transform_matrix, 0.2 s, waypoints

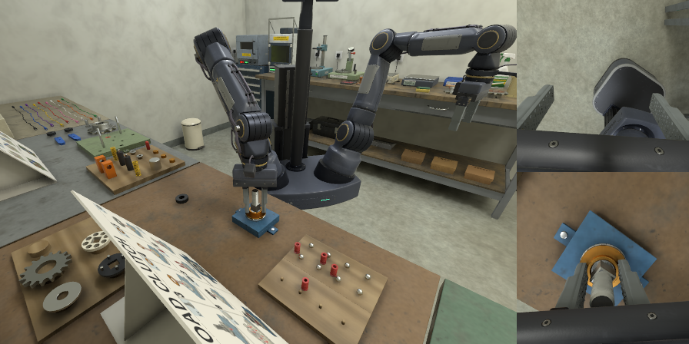R 364 -236 50, 13 -2 -99, -17 -98 0, 34. L 272 420 221, 0 0 -100, 48 -88 0, 110. Base. Camera 893 -303 464, -86 13 -49, 15 99 -1
right matrix: 0.976 -0.174 0.127 0.364 -0.173 -0.985 -0.022 -0.236 0.129 0.000 -0.992 0.050; gripper: 0.034
left matrix: 0.877 0.481 0.003 0.272 0.481 -0.877 0.003 0.420 0.004 -0.002 -1.000 0.221; gripper: 0.110
base: 0.000 0.000 0.000

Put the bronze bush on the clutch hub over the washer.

right matrix: 0.977 -0.170 0.130 0.364 -0.169 -0.985 -0.025 -0.236 0.132 0.003 -0.991 0.049; gripper: 0.072
left matrix: 0.877 0.481 0.003 0.272 0.481 -0.877 0.004 0.419 0.005 -0.002 -1.000 0.221
